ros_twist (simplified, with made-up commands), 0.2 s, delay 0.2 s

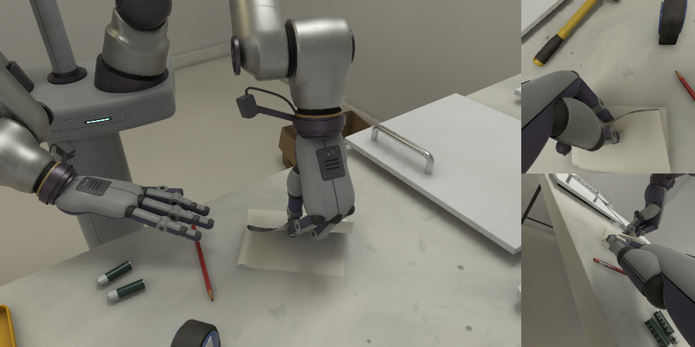R 482 186 729, 12 29 -95, 30 90 32, 34, tips 61 115 82, 33 158 105, 6 171 109, -22 162 105. L 561 407 788, -32 -19 -93, -91 -20 36, 0, tips 15 -42 138, 23 -54 138, 5 -33 84, -11 -28 70. Camera 1000 293 1222, -79 12 -60, 18 98 -4

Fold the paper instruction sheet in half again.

right_twist: {linear: {x: 0.063, y: 0.124, z: -0.050}, angular: {x: 0.00, y: -0.03, z: -0.18}}
right_gripper: {position: 0.034}
right_thumb: {thumb_x: 0.000, thumb_y: 0.000, thumb_z: 0.000}
right_index: {index_x: 0.000, index_y: 0.000, index_z: 0.000}
right_middle: {middle_x: 0.000, middle_y: 0.000, middle_z: 0.000}
right_ring: {ring_x: 0.000, ring_y: 0.000, ring_z: 0.000}
left_twist: {linear: {x: 0.000, y: 0.000, z: 0.000}, angular: {x: 0.00, y: 0.00, z: 0.00}}
left_gripper: {position: 0.000}
left_thumb: {thumb_x: 0.000, thumb_y: 0.000, thumb_z: 0.000}
left_index: {index_x: 0.000, index_y: 0.000, index_z: 0.000}
left_middle: {middle_x: 0.000, middle_y: 0.000, middle_z: 0.000}
left_ring: {ring_x: 0.000, ring_y: 0.000, ring_z: 0.000}
